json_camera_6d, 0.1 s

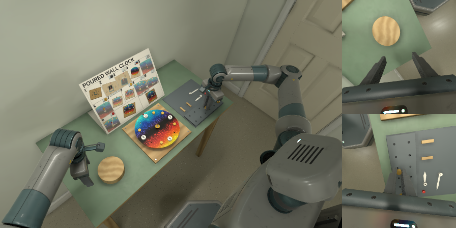R 200 -40 1186, -8 58 81, -49 -73 47, 14. L -326 231 820, -8 58 81, 36 78 -52, 80. Base. Camera 980, 8 -58 -81
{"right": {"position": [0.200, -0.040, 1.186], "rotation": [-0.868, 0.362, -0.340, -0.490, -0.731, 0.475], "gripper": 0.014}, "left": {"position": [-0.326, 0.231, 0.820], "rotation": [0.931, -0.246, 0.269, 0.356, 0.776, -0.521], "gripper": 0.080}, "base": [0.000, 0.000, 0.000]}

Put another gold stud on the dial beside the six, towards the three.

{"right": {"position": [0.153, -0.011, 1.155], "rotation": [-0.868, 0.360, -0.343, -0.491, -0.729, 0.477], "gripper": 0.006}, "left": {"position": [-0.326, 0.231, 0.820], "rotation": [0.931, -0.247, 0.268, 0.356, 0.777, -0.520], "gripper": 0.080}, "base": [0.000, 0.000, 0.000]}
